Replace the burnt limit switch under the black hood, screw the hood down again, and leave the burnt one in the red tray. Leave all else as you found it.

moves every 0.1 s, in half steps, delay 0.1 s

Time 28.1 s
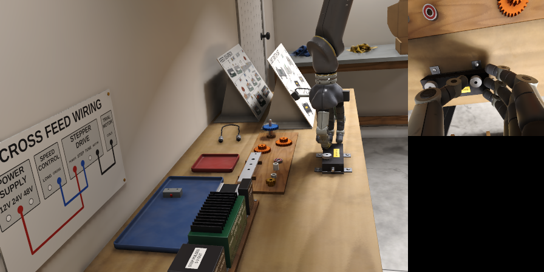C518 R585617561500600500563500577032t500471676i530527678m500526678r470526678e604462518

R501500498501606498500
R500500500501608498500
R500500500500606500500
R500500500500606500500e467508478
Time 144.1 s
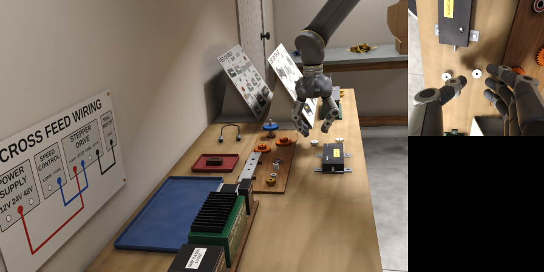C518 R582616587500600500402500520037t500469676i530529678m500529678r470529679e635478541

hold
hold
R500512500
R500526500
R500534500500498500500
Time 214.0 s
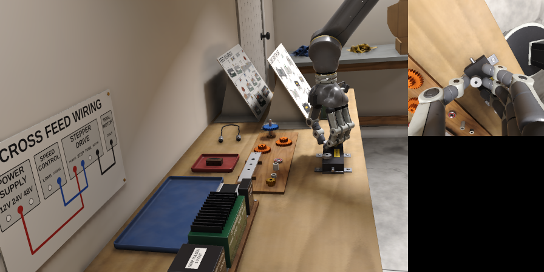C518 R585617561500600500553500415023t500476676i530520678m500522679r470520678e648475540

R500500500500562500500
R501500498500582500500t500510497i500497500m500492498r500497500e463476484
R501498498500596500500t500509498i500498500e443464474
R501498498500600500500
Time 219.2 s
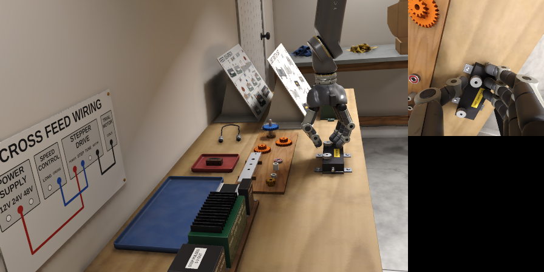C518 R585618561501600500597499525033t500471675i530526678m500527678r470526678e596462513

R500498500498392501500
R502500501500394500500
R500500500500394500500
R501500498500394500500
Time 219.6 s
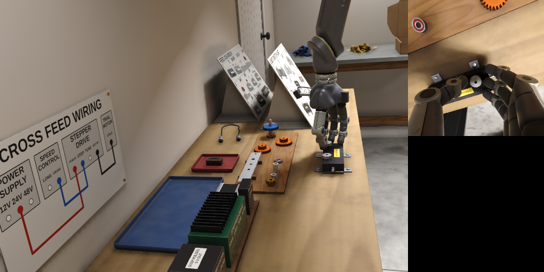C518 R585617561500600500547500588033t500471675i530526678m500527678r470526678e604461518

R500500500500394500500
R500500500500394500500e545502525
R500500500498394499500
R502500501498394499500
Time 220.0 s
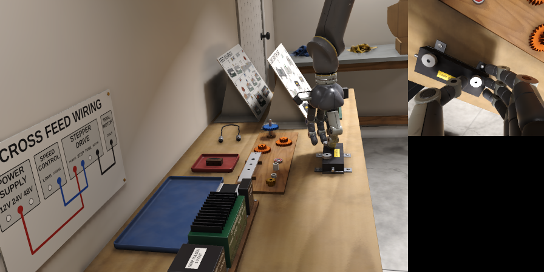C518 R585617561500600500467500594032t500471675i530526678m500527678r470526678e613461523

R500500500500394500500
R500500500500392500500
R500500500500392500500
R500500500500394500500
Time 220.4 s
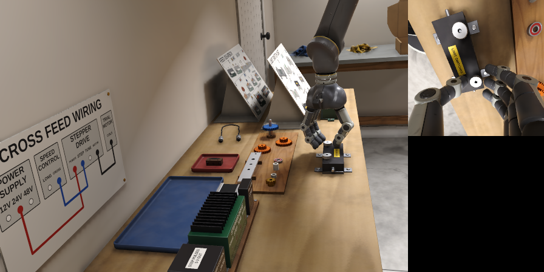C518 R585617561500600500408500539032t500471675i530526678m500527678r470526678e621463527

R500500500498394499500
R500500500498394499500
R500500500500394500500
R501500498500392500500
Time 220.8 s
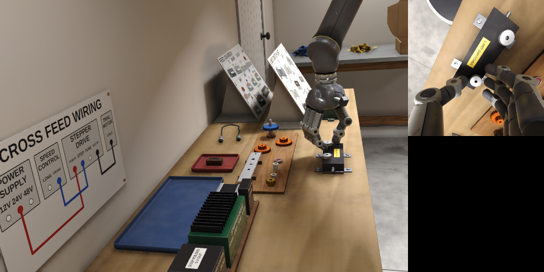C518 R585617561500600500409500459032t500471675i530526678m500527678r470526678e629465531

R500500500500392500500
R500500500500394500500
R500500500500394500500
R500500500500396500500
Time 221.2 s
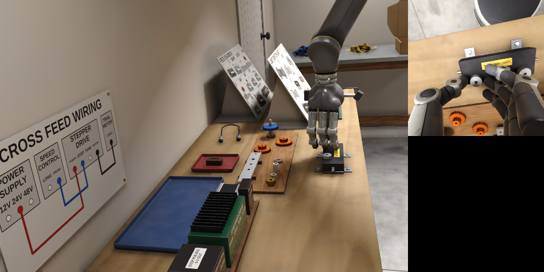C518 R585617561500600500469500405032t500471675i530526678m500527678r470526678e636468535

R500500500500396500500
R500500500500398500500e540524519
R500500500500402500500e563540528
R502500501500434500500e552536523
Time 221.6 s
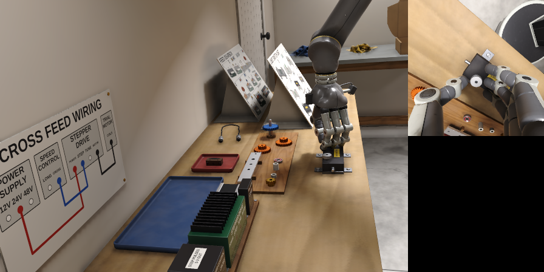C518 R584617561500600500546500411032t500471675i530526678m500527678r470526678e645473539

R502500501500474500500
hold
hold
R500500500500504500500t500502500i500498500m500498500r500497500
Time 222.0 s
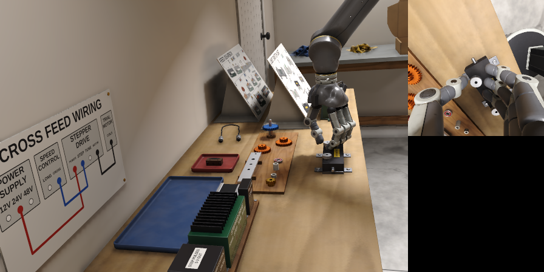C518 R585617561500600500564500423032t500471675i530526678m500527678r470526678e648475540

R500500500500506500500t500504500i500496500m500495500r500495500
R500500500500510500500i500496500r500495500
R500500500500514500500t500504500i500496500m500495500r500495500
R500500500500520500500t500504500i500496500m500495500r500495500
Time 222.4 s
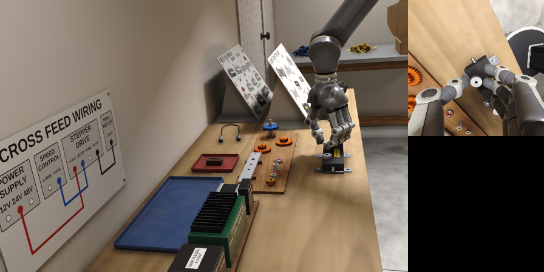C518 R585617561500600500559500419025t500474675i530523678m500523678r470522678e648475540

R500500500500530500500t500504500i500496500m500501500
R500500500500548500500t500501500i500500499m500498500r500499500
R500500500500566500500t500505498i500499499m500496498r500498498
R501500498500584500500t500508497i500497499m500493498r500496498e457472482
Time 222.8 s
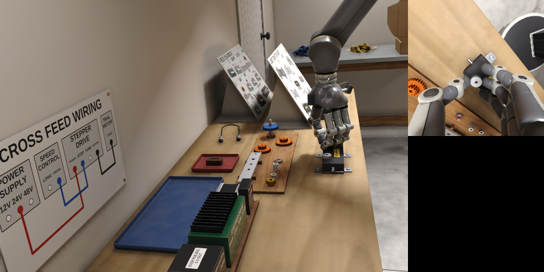C518 R585617561500600500532500405023t500476676i530520677m500523679r470518678e645474539

R500500500500598500500t500509496e441464473
R498498499500604500500t500509497i500496499m500492498r500496499
R500498500500606500500t500509497
R501500498500608500500
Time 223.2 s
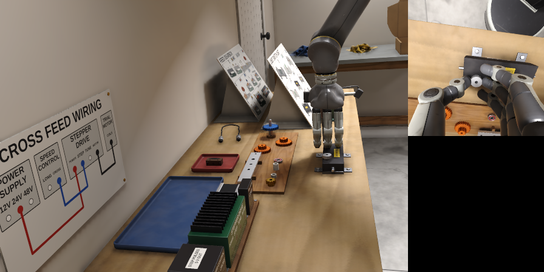C518 R585617561500600500459500409021t500478675i530516676m500522678r470514676e635468535

R499500498500608500500m500491497
R498498499500608500500i500499500m500490497
R498498499500606500500
R498498499500606500500
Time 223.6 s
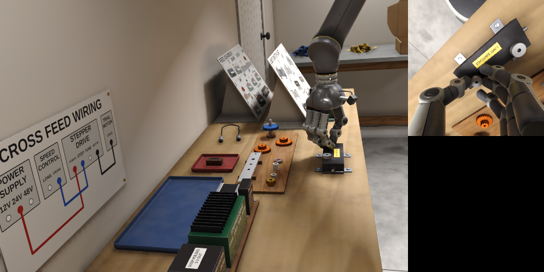C518 R585617561500600500405500469020t500478675i530515676m500522678r470513676e628465531

R498498499500608500500
R498500501500608500500t500509497r500499500
R498500501500606500500
R498498501500606500500
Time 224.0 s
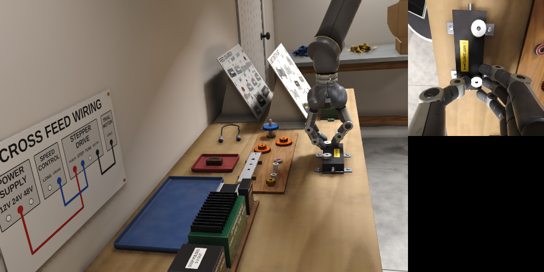C518 R585618561500600500413500549020t500478675i530515676m500522678r470512676e620462527

R498498501501608498500
R499500502501608498500
R499500502500608500500
R499498502502606501500
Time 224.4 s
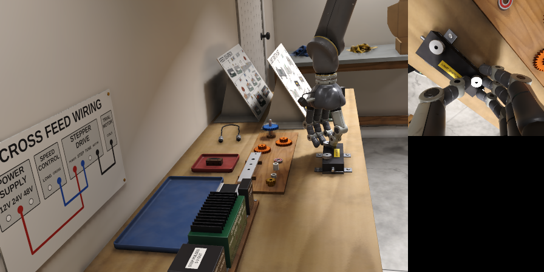C518 R585617561500600500477500597020t500478675i530515676m500522678r470512676e611461522

R499498502500606500500e468498481
R499500502500608500500
R501500502500608500500i500499500
R501498502501606498500
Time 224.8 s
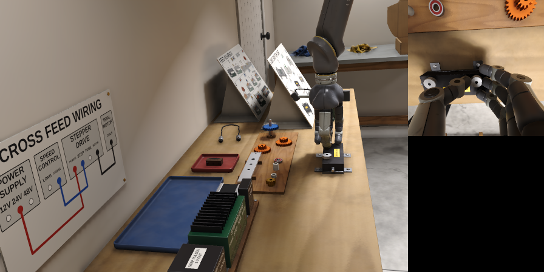C518 R584617561500600500556500583020t500478675i530515676m500522678r470512676e604461518

R501498502501606498500
R502500501500608500500e466504480
R502500501500608500500
R502500501500606500500m500490497
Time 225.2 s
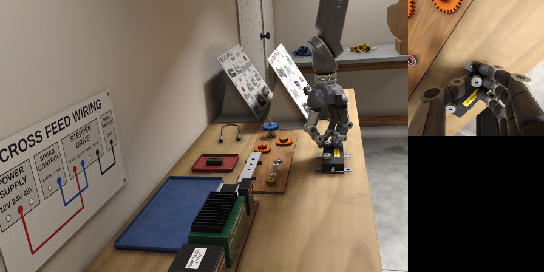C518 R584617561500600500599500514020t500478675i530514676m500522678r470512676e595463513

R502500501501606498500
R502500499501608498500
R502500499500608500500e459514474
R501500496500608500500
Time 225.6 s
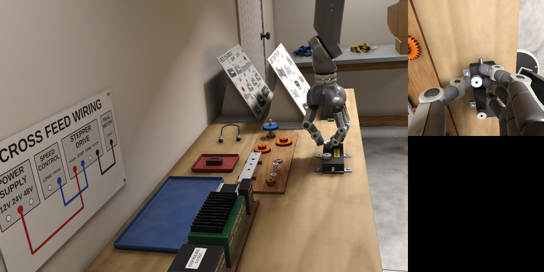C518 R585617561500600500577500437020t500479675i530514676m500522679r470512676e586466507

R502500499500608500500
R501502498500606500500
R501502498498602499500e460526472
R501502498498566499500m500489496
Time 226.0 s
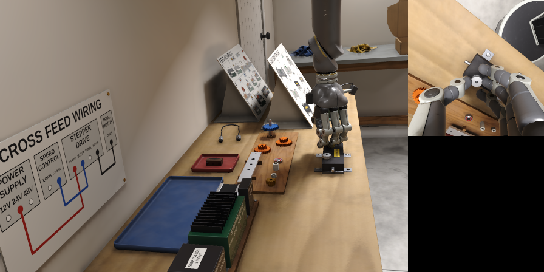C518 R585617561500600500507500400020t500479675i530514676m500522679r470512676e576471500

hold
R503502497501502498500
hold
hold
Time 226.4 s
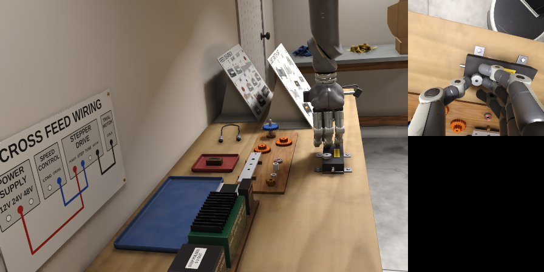C518 R584617561500600500486500401020t500479675i530514676m500522678r470512676e575472499

R500500500500500500500
hold
hold
hold
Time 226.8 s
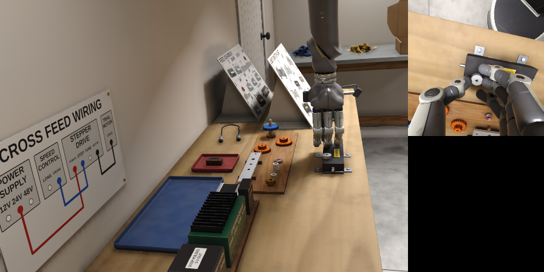C518 R584617561500600501486501401020t500479675i530514676m500522678r470512676e575472499

R502502499498496499500t500507498m500490497
R505502497498492499500t500503499m500495499
R505502497500486500500t500499500m500501500
R505502497500474500500t500498500i500502500m500502500r500502500
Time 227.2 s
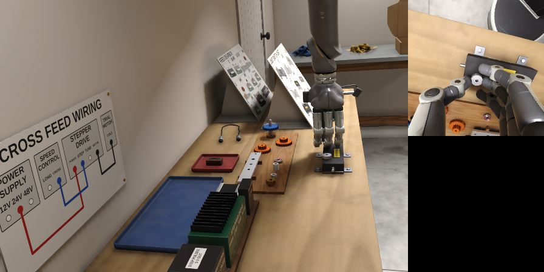C518 R584617561500600500490500400021t500479675i530514676m500523679r470512676e576471499

R505502497498446499500t500497500i500504500m500503500r500504500
R502502499498422499500t500497500i500505500m500504500r500505500
R500500500500412500500t500495500i500508501m500503500r500510501
R498498499500412500500t500494500i500508501r500510501
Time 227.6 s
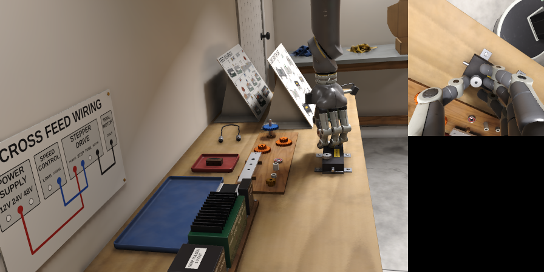C518 R585617561500600500535500406028t500475675i530518676m500526679r470516676e581468504

R498500499500414500500t500497501i500507502r500508502
R500500500499414502500m500499499r500505501
R502500501500414500500e543484526
R500498500500414500500i500501500
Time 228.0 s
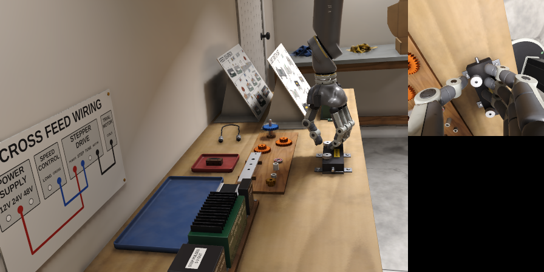C518 R585618561500600500586500449032t500471676i530525678m500527678r470525678e589464509

R498498499500416500500i500501500
R500500500500422500500
R500500500499452502500
R500500500499484502500
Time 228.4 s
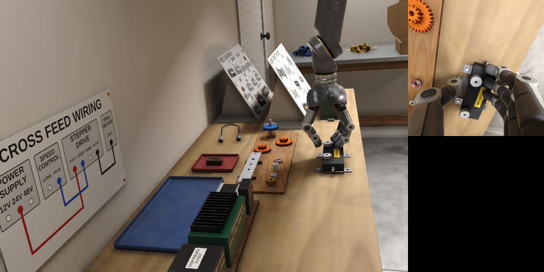C518 R585617561500600500600500507032t500471676i530526678m500526678r470526678e595463512

R500500500
hold
Rt500505500i500496500m500496500r500497500
R502500501500502500500i500495500r500496500
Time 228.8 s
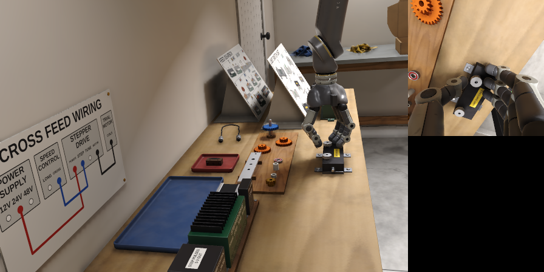C518 R584617561500600500600500510031t500471676i530526678m500526678r470526678e596463513

R500500500500506500500t500506500i500495500m500496500r500496500
R501500498500510500500t500505500i500495500m500496500r500496500
R500500500500512500500t500500499i500496500m500499500r500496500
R500500500500520500500m500501500r500496500
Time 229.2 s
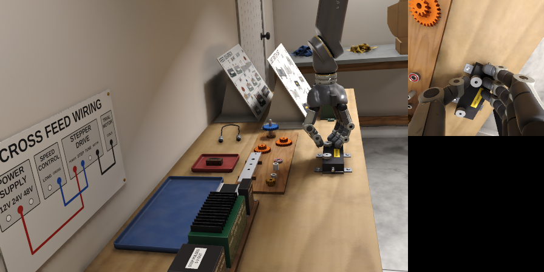C518 R585617561500600500600500505023t500476676i530520678m500522678r470521678e595463512

R500500500500532500500t500506498i500499499m500498499r500500499
R500500500500548500500t500511497i500498499m500495499r500499499
R500500500500566500500t500513496i500496498m500493498r500497499
R502500501500578500500m500493498
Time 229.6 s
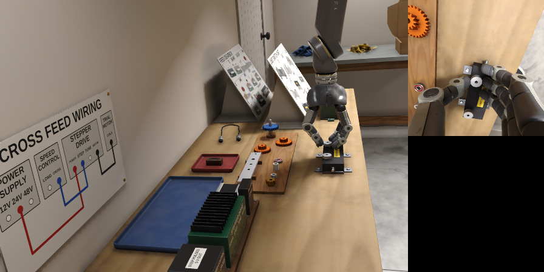C518 R584617561500600500597500474021t500478675i530517677m500523678r470519677e591464510

R502500499500584500500m500492497
R502500499501586498500
R504500501501586498500e466516480
R504500499498586499500
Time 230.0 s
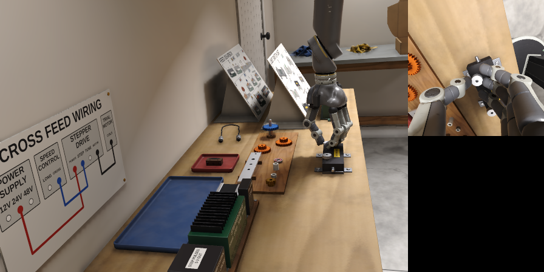C518 R584617561500600500562500422020t500480675i530515676m500523678r470516676e583467505

R504502499500588500500t500509497m500491498
R505502497500588500500
R503502497500580500500
R501504496498550499500
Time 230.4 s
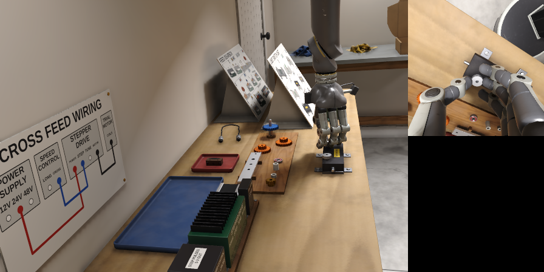C518 R584617561499600500501500400020t500480675i530515676m500523678r470516676e576471500

R503504497m500490497
hold
hold
R500500500500500500500
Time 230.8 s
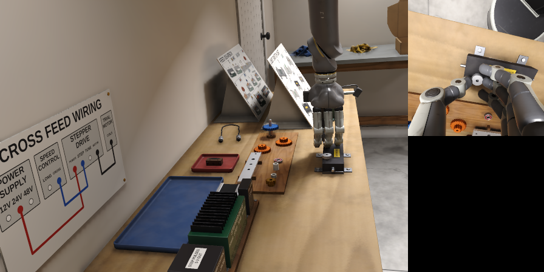C518 R584617562500600500487500401020t500480675i530515676m500523678r470516676e575472499

hold
Rt500508498i500499500m500489497
hold
R500500500
hold
Ri500499500m500488496r500499499
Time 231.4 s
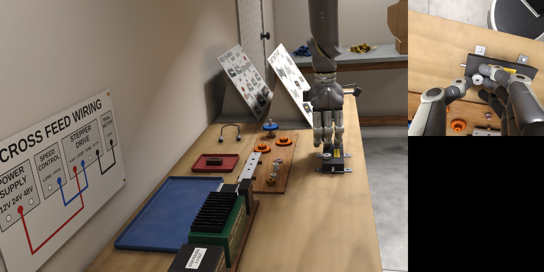C518 R584617562500600500487500401021t500481675i530513676m500525679r470515676e575472499

hold
Rr500499500
Rt500504499m500494498
Rt500499500i500501500m500501500r500501501
Rt500498500i500502500m500502500r500503500
Rt500497500i500504500m500503500r500504500
Rt500496500i500505500m500504500r500505500
Rt500490500i500511501m500507500r500509501
Ri500511501m500503499r500509501
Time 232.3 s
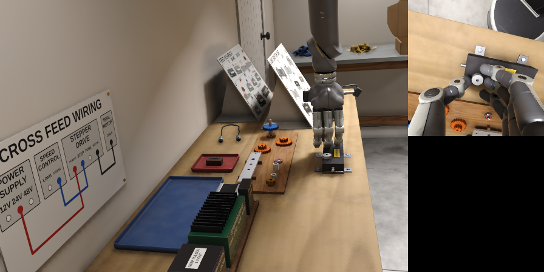C518 R584617562500600500487500401030t500476675i530519676m500529679r470521677e575472499

Ri500509501m500500499r500507501
Ri500505501r500504501
hold
Rm500499500
hold
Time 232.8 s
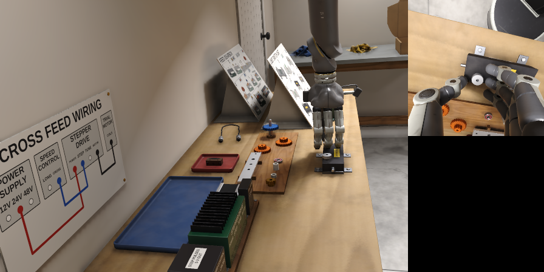C518 R584617562500600500487500401037t500469675i530528678m500529678r470528678e575472499

hold
R503486497t500494500i500506500m500505500r500506500
R505472495501500498500t500486500i500515500m500514500r500515500e494490476
R504456493502496499500t500479500i500521500m500521500r500521500e491484458
R502446494509492498500m500516500e499470450
R502448492524480496500t500489500e512452435
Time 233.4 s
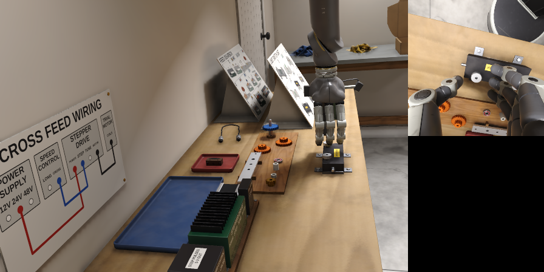C518 R585609561500600502489502401067t500455676i530544678m500545678r470544678e575467491

R503454490538468492500e521442425
R504458487545464488500e530442423
R501460488546464484500e536448431
R503466488542468483500e535458449
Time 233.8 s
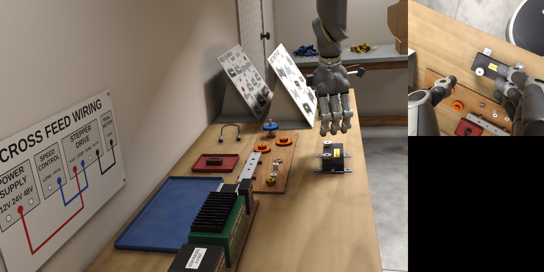C518 R585599559502595530513530405079t500448676i530550678m500550678r470550678e582454476

R505470491536472481500e542462476
R507470490537474479500e542466491
R507466490540472476500e519482478
R499464489542470474500e488502461
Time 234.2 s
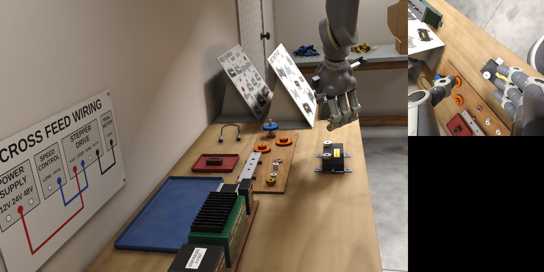C518 R587592558505582557538551423079t500448676i530550678m500550678r470550678e590447471

R499466487541474472500e466518451
R501472490536480475500e458526451
R502480494528486481500
R501486498518492486500
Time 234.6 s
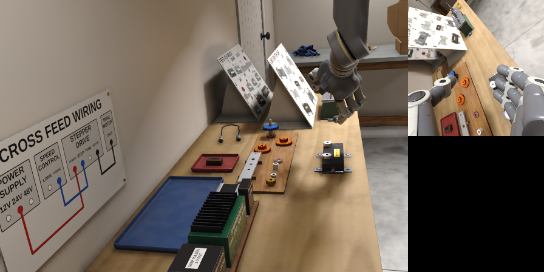C518 R587584556506562578560560448079t500448676i530550678m500550678r470550678e583451462

hold
hold
hold
hold
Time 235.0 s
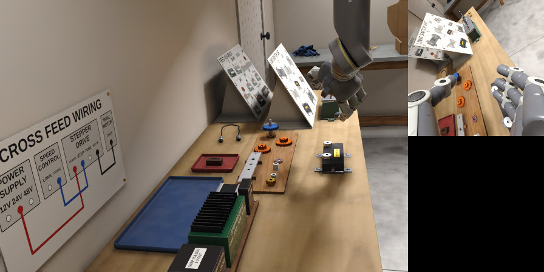C518 R587583556507557582564560452079t500448676i530550678m500550678r470550678e581452460

hold
hold
hold
hold
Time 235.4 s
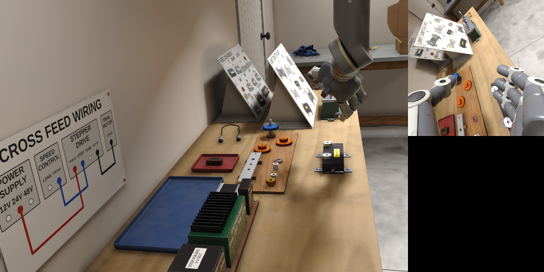C518 R587583556507557582564560452079t500448676i530550678m500550678r470550678e581452460

hold
hold
hold
hold
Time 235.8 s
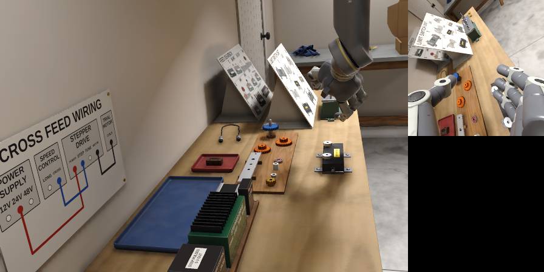C518 R587583556507557582564560452079t500448676i530550678m500550678r470550678e581452460

hold
